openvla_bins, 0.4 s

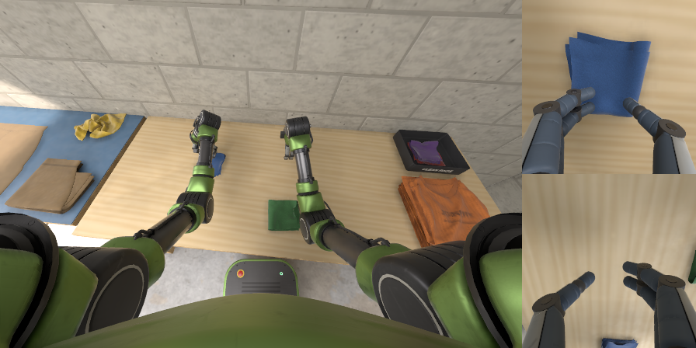R 129 -107 847, 0 53 85, 0 85 -53, 39, tips 0 -29 146, 12 27 147, -12 27 146. L -277 -101 894, 0 53 85, -99 -14 9, 39, tips 0 29 146, 12 -28 147, -12 -27 147. Base. Head 0 58. Camera 771, 0 -53 -85

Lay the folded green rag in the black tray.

128 128 128 128 128 128 79 128 128 128 128 128 128 128 128 128 128 128 128 128 128 128 79 128 128 128 128 128 128 128 128 128 124 150 129 128 128
